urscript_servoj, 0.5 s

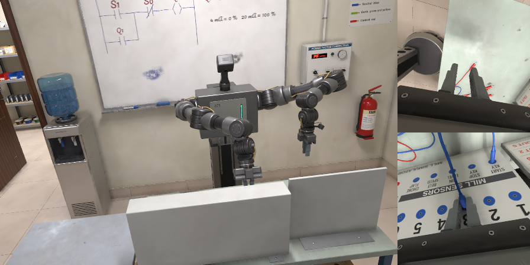R joints 101 -7 -104 43 -70 -4 142, 739 -28 231, 47 -1 -88, 1 100 -1, 11. L joints 126 55 -124 131 -75 13 72, 396 360 213, 0 0 -100, 100 0 0, 24. Torso joints 737. Base. Camera 1724 -261 960, -92 4 -39, 8 99 -9
servoj([1.7544, -0.1257, -1.8100, 0.7508, -1.2257, -0.0691, 2.4792]) # right
rq_move(228) # right
servoj([2.1990, 0.9565, -2.1581, 2.2915, -1.3011, 0.2269, 1.2617]) # left
rq_move(198) # left
set_torso([0.737])
set_base([0.000, 0.000, 0.0000])

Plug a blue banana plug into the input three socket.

servoj([1.7518, -0.1302, -1.8118, 0.7371, -1.2202, -0.0702, 2.4704]) # right
rq_move(255) # right
servoj([2.1964, 0.9549, -2.1589, 2.2862, -1.3002, 0.2269, 1.2578]) # left
set_base([0.000, 0.000, 0.0003])
